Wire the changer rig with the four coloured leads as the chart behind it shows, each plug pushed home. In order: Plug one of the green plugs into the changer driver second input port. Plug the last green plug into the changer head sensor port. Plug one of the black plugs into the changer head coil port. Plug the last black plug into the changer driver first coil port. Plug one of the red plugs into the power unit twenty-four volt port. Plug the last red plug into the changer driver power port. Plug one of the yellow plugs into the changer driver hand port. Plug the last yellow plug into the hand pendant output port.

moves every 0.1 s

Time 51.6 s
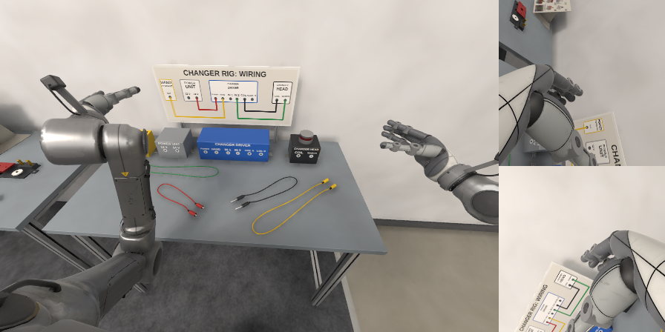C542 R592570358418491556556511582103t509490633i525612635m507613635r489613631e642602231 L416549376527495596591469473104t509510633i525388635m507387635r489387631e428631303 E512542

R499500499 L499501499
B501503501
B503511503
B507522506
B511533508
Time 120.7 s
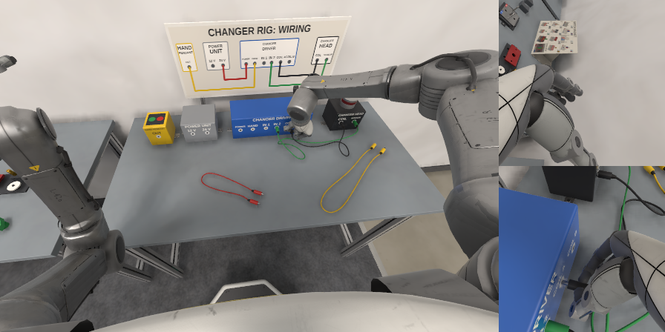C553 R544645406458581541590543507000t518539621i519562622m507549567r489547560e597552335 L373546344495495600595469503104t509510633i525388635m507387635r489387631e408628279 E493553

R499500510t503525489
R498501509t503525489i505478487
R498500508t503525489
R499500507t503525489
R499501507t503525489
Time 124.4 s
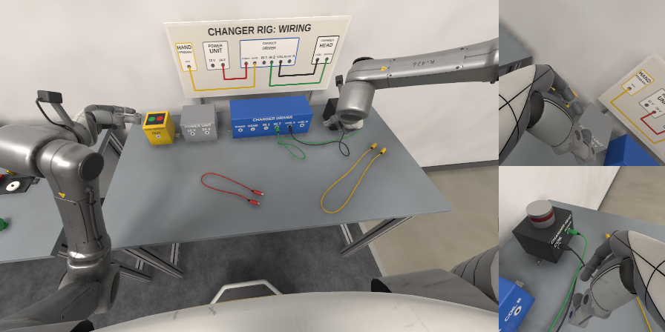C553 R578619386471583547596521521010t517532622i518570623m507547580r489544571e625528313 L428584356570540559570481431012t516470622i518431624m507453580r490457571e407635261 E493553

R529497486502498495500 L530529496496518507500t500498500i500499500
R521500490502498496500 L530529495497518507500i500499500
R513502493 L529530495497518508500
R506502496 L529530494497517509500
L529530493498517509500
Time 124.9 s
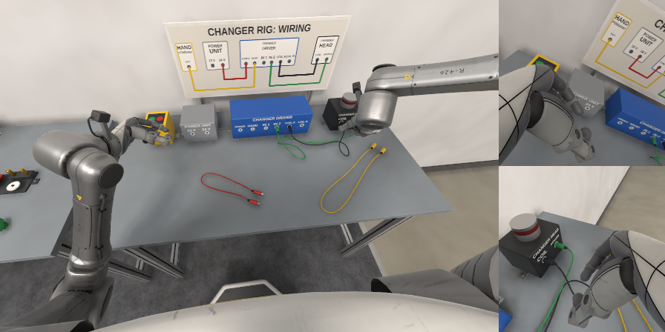C553 R588619382474584549596515524010t517532622i518570623m507547580r489544571e631527306 L444600353577554533547485413010t517468622i518430623m507453580r490457571e404636256 E493553

L529530492499517508500
L530529492499518508500
L530529491499518508500
L529529491500517508500
L529529490501517509500
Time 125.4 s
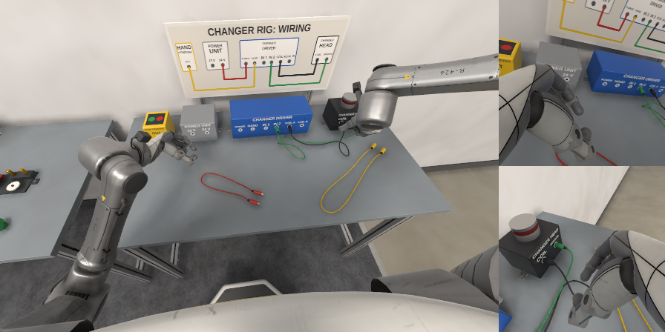C553 R588619382475584549596515524010t517532622i518570623m507547580r489544571e631527306 L460615348574567507520489403010t517468622i518430623m507453580r490457571e402636254 E493553

L530528489501517509500
R499500499 L530528488501517508500
L530528487502517508500
L530527487503517508500
L529527486503517508500
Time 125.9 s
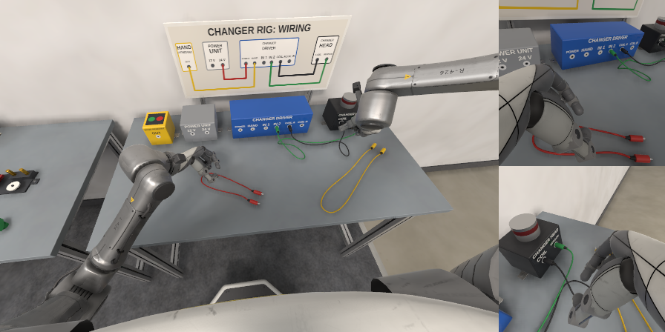C553 R588619382475584549596515524010t517532622i518570623m507547580r489544571e631527306 L476631342562578488490493401010t517468622i518430623m507453580r490457571e402635256 E493553

L530526485504517507500
L529525484504516506500
L526522484503513505500
L523518485502508504500
L518514487501504502500
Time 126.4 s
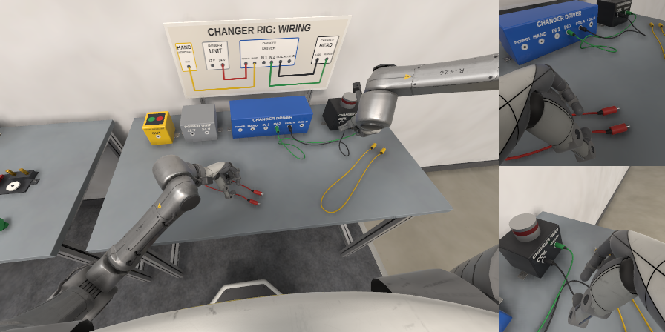C553 R588619382475584549596515524010t517532622i518570623m507547580r489544571e631527306 L491643333548585479466496406010t517468622i518430623m507453580r490457571e405636257 E493553

L512510491
L505505495
L501502498
hold
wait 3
L498501498
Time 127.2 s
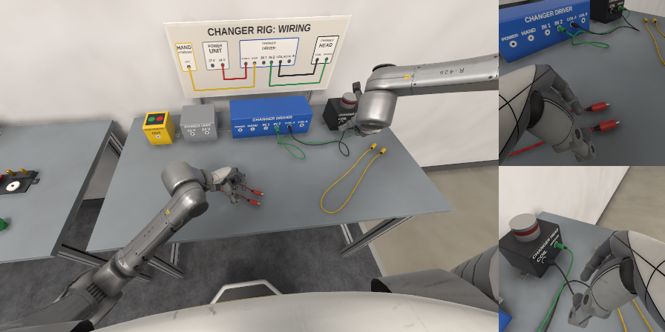C553 R588619382474584549596515524010t517532622i518570623m507547580r489544571e630527306 L494646331548585478465496406010t517468622i518430623m507453580r490457571e407637256 E493553

hold
hold
hold
L507502497t500502500i500498500
L515505495500499500500
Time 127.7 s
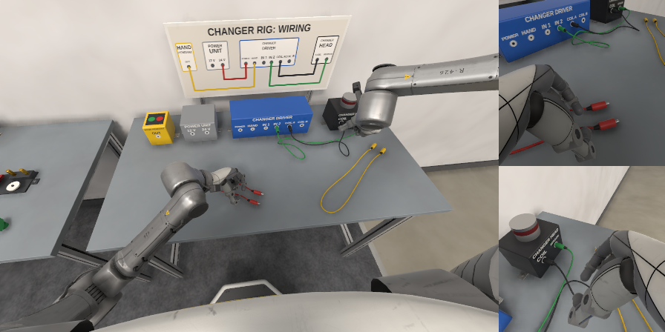C553 R588619382475584549596515524010t517532622i518570623m507547580r489544571e631527306 L495646331548585478465496406011t517468622i518430623m507453580r490457571e408638256 E493553

L519511493500498500500
L519516493501498500500
L514517494
L508516496
L503512498
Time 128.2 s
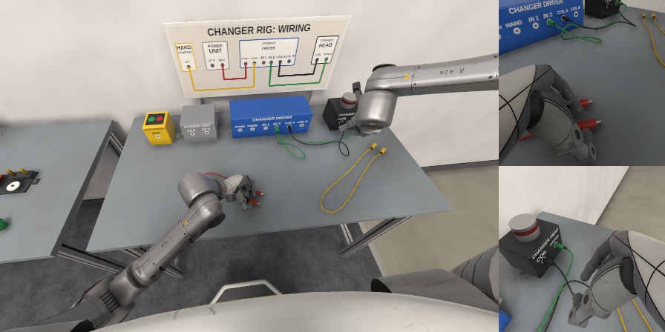C553 R588619382474584549596515524010t517532622i518570623m507547580r489544571e630527306 L503653328548585480467496406013t516470622i518428623m507453580r490457571e415641252 E493553

L501509498
Li499499501
Lt500497500i499502501
Lt501495500i500503501
Li500503501
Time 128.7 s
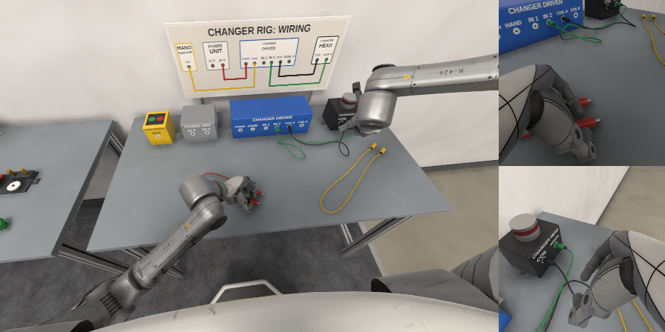C553 R588619382474584549596515524010t517532622i518570623m507547580r489544571e630527306 L504654329549585482467498405009t517468622i519432623m507453580r490457571e416641251 E493553

Lt501495500i500503501
Lt501495500i500503501
L500505499498500500500t501495500i500503501
Lt500499500i499498501
L499502499t501491497i502509496m500500498r500500499
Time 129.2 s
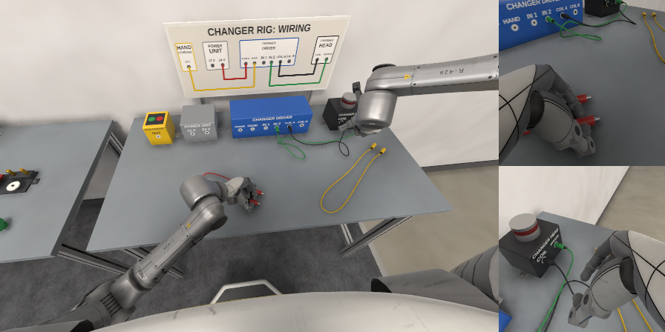C553 R588619382474584549596515524010t517532622i518570623m507547580r489544571e630527306 L504655328549585480467497406001t517463622i519437624m507453580r490457571e416641251 E493553

Lt502480492i504518490m500500496r500500497
Lt503473487i505525484
Lt503474488m500500496r500500497
Lt503474487i506524484m500500497r500500497
Lt502474488m500500497r500500497
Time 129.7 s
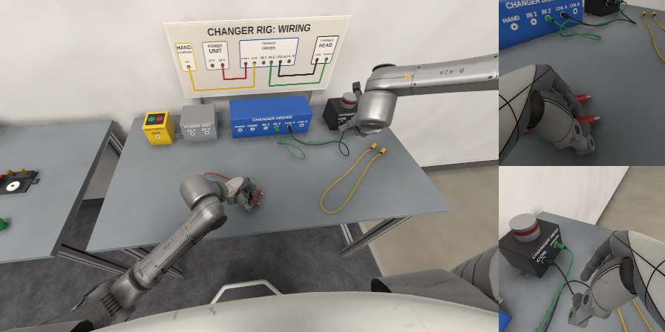C553 R588619382474584549596515524010t517532622i518570623m507547580r489544571e630527306 L504655328548585480467496406000t518461622i519438623m507453575r490457568e416641251 E493553

Lt502474488m500500497r500500497
Lt502474488m500500497r500499497
L499498499t502474488m500500497r500499497
L498493500t502474487m500500497
L497486501500498500500t502476489i505522486m500499497r499499498
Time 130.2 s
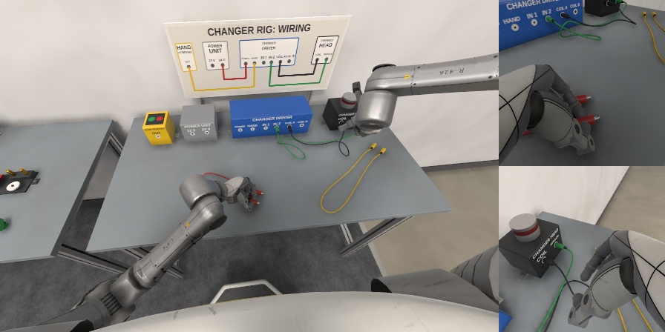C553 R588619382474584549596515524010t517532622i518570623m507547580r489544571e630527306 L503654328548585480467496406000t518461622i519438623m507453570r490456562e415641251 E493553

L495482503500495500500t501482492i503518490r499499498
L493481506499490500500t501487495i503513494m500499498r500499498
L490482509498485500500t500489496i501512495m500499498r500499498
L486484511498482500500t501487495i500513493m500499499r500498499
L485487512498481501500t501484493i501516491e514502503
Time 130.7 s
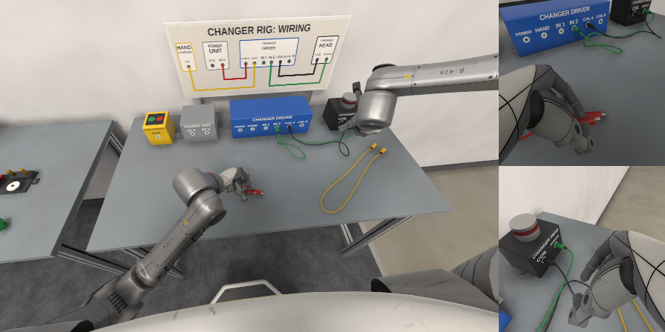C553 R588619382474584549596515524010t517532622i518570623m507547580r489544571e630527306 L499644333552585488488494401000t518461622i519438623m507451567r489454559e420642252 E493553

L484490514498480501500t501481492i503518489e503498510
L483492515498480500500t502479490i503521487e502498511
L482494516498481500500t502476489i502523486m500500501e502498511
L483495516499481500500t503474487i504524484e500496514
L484495516499480500500t503474487e502496514
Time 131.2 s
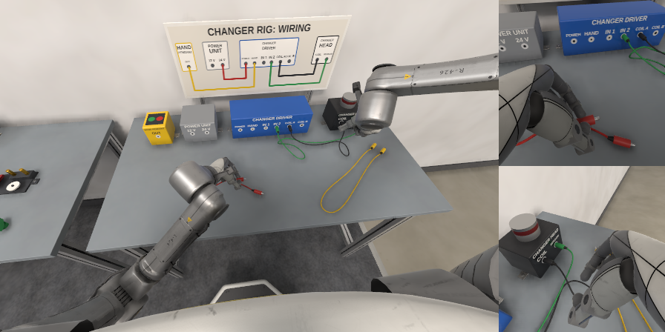C553 R588619382475584549596515524010t517532622i518570623m507547580r489544571e630527306 L490639342553585504523490403000t518461622i519439623m507451568r489453559e421641256 E493553

L483497516498480500500t503474487e501496515
L483498517498481499500t503474487e501495517
L483499517499481499500t503474487e503495516
L484499517499480499500t503474487e501494518
L484500517498480500500t503474487e500492520
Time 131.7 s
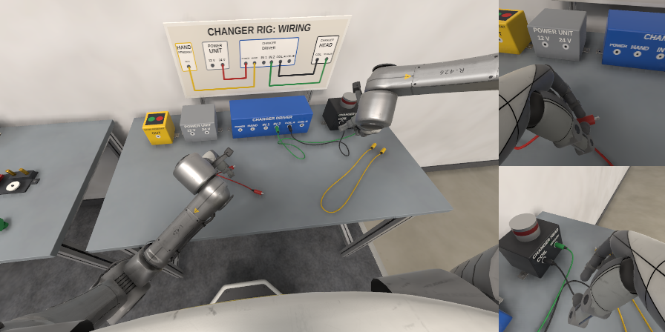C553 R588619382475584549596515524010t517532622i518570623m507547580r489544571e630527306 L483638351551584519553487416000t518461622i519439623m507451568r489453559e422639262 E493553

L484501517498480500500t503474487e498491522
L484501517499481499500t502474487e502493519
L484501518499481499500t502474488e504493519
L485502518499480499500t502476489i505522486e503491521
L485502518499480499500t502475488i505523485e507492519
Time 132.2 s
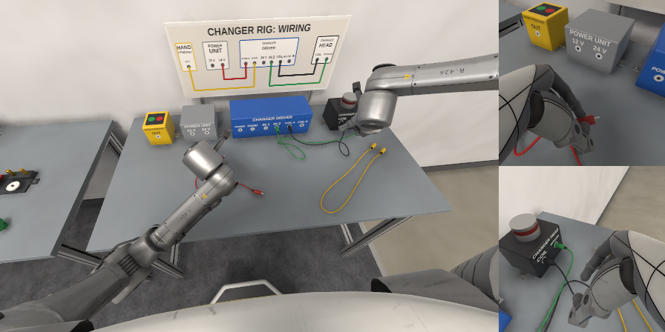C553 R588619382475584549596515524010t517532622i518570623m507547580r489544571e630527306 L473638362542584535581483444000t518461622i519439623m507451568r489453559e422635272 E493553

L485503518499481498500t502474487i505524484e514495516
L485503518499481498500t502474488e518496514
L486503518500480499500t502476489i505522486e519494515
L486504518500480499500t502474487i505524483e519493516
L487505519500480498500t502474487e519492517
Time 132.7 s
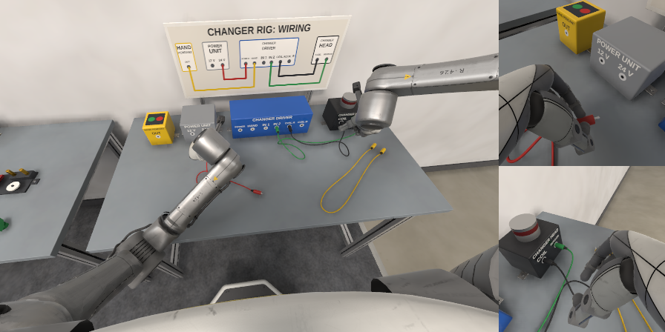C553 R588619382475584549596515524010t517532622i518570623m507547580r489544571e630527306 L465640373530583547595479476000t518461622i519439623m507451568r489453559e430633279 E493553

L488505519500480498500t502474488i505524484
L488505520500481499500t502474488
L490506518500482499500t502474488
L492505517500484499500t502474487
L493505515500489499500t502474487
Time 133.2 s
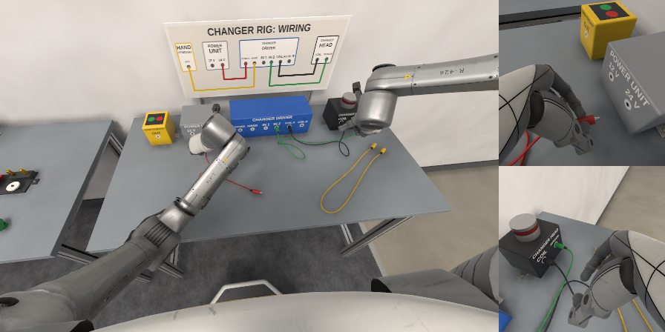C553 R588619382475584549596515524010t517532622i518570623m507547580r489544571e630527305 L459642384516583554597476509000t518461622i520439623m507451568r489453559e440628287 E493553

L494505516501495499500t502474487
L495505513t502476489i504523485
Lt502475488
Lt502476489
Lt501481492i503518489m500500499
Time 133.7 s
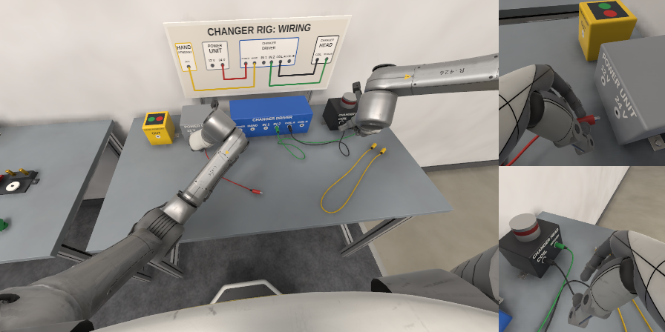C553 R588619382475584549596515524010t517532622i518570623m507547580r489544571e630527305 L458644389514582555596475513000t518461622i520439623m507451568r489453559e442626290 E493553

Lt501487495i502513493m500499498r500500499
L499500503499499500500t500489496i501512494m500500499
L498499510496498500500t500488496r500500501e503486517
L498498514496498500500t500488496i502512494r500500501
L497499512497498500500t501486495i503513493m500500501
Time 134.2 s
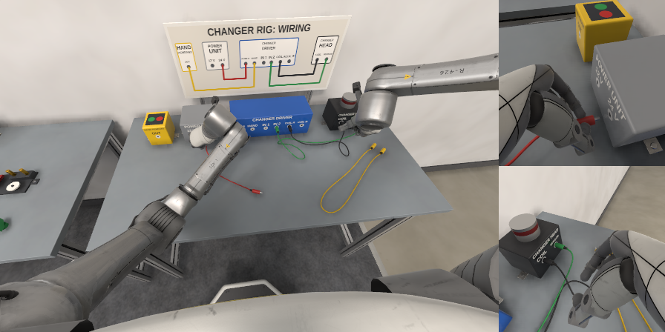C553 R588619382475584549596515524010t517532622i518570623m507547580r489544571e630527305 L457644393512585552596476516000t518462623i519439623m507451567r489453560e443622294 E493553

L498500506t500487495i502512494
Lt500488495
Lt500488495
Lt500488495
Lt500488495
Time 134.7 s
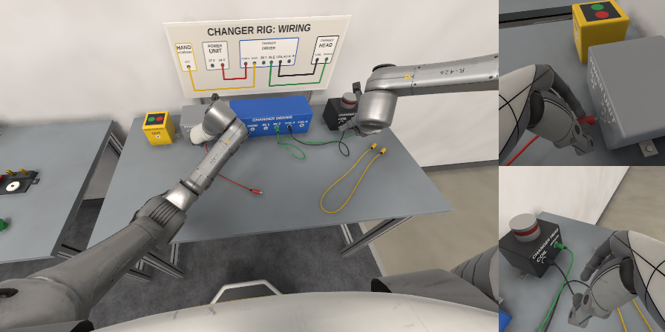C553 R588619382475584549596515524010t517532622i518570623m507547580r489544571e630527305 L457644395512585551595476518001t518462623i519439623m507451567r489453560e443621296 E493553

L499501500501501500500t500488495
L498501500502502500500t500488495
L497501502503503499500t500488495
L497501507t500488496
L498500509t500488496
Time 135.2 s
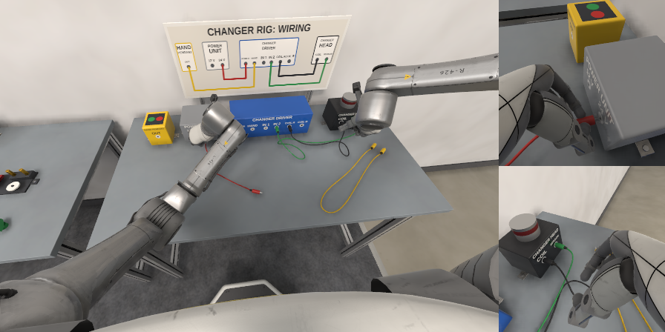C553 R588619382475584549596515524010t517532622i518570623m507547580r489544571e630527306 L457644397514584553596475514001t518462622i519439623m507451567r489453560e442621296 E493553

Lt500487495i502513493
Lt500484494i503515491
Lt501481492i504518489
Lt501478490i504520487
L499500501t502477490i504521486
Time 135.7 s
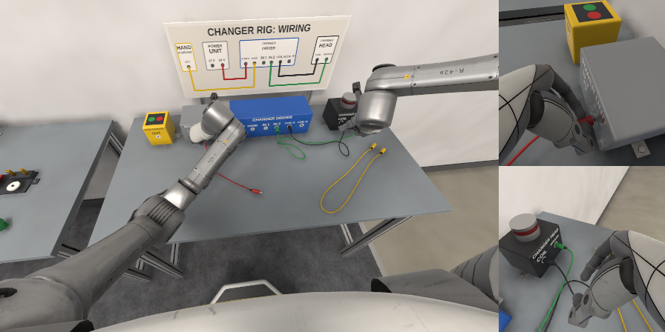C553 R588619382475584549596515524010t517532622i518570623m507547580r489544571e630527306 L456644398514584553596475514000t518461622i519439623m507451567r489453560e442620297 E493553

L499501502t502474488i505524484
L498501505t502474487i505524483
L498501507t502473487
L498500510t502473487
R499501500500500499500 L498500510t502473488
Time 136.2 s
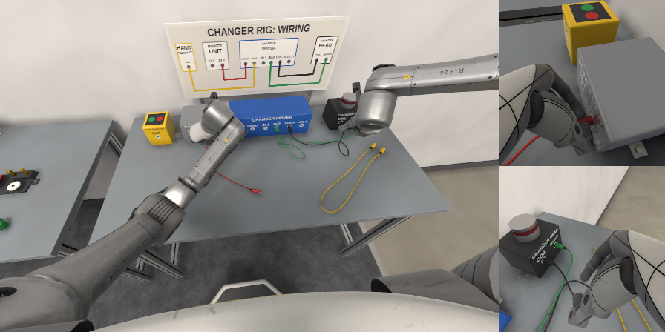C553 R588619382474584549596515524010t517532622i518570623m507547580r489544571e630527306 L456644400514584553596475514000t518461622i519439623m507451567r489453560e442619299 E493553

R499501500 L498500507t503473487i505523485
L498501506501500500500t503473487
Lt503473487
Lt503473487
Lt503473487
L499501503t503473487
